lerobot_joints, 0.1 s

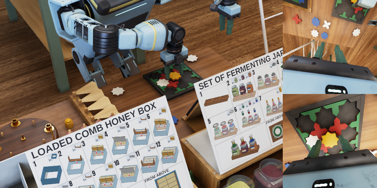R joints 130 10 -104 100 -83 77 95, 445 14 41, 0 -1 -100, 14 99 -1, 59. L joints 138 32 -87 81 103 -105 -46, 563 193 241, 1 1 -100, -99 13 0, 34. Torso joints 359. Base. Camera 1609 -983 1132, -65 45 -62, 61 79 -6
{"right_j1.pos": 129.8, "right_j2.pos": 10.2, "right_j3.pos": -103.9, "right_j4.pos": 99.5, "right_j5.pos": -82.7, "right_j6.pos": 77.0, "right_j7.pos": 95.4, "right_grip.pos": 54, "left_j1.pos": 138.3, "left_j2.pos": 32.1, "left_j3.pos": -86.5, "left_j4.pos": 81.4, "left_j5.pos": 102.7, "left_j6.pos": -105.2, "left_j7.pos": -46.4, "left_grip.pos": 31, "t1.pos": 359.2, "forward.pos": 0.0, "left.pos": 0.0, "turn_left.pos": 0.0}

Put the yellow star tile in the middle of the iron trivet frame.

{"right_j1.pos": 129.4, "right_j2.pos": 9.9, "right_j3.pos": -104.1, "right_j4.pos": 99.2, "right_j5.pos": -83.0, "right_j6.pos": 76.8, "right_j7.pos": 95.0, "right_grip.pos": 51, "left_j1.pos": 138.3, "left_j2.pos": 32.1, "left_j3.pos": -86.5, "left_j4.pos": 81.4, "left_j5.pos": 102.7, "left_j6.pos": -105.3, "left_j7.pos": -46.4, "left_grip.pos": 31, "t1.pos": 359.2, "forward.pos": 0.0, "left.pos": 0.0, "turn_left.pos": 0.0}
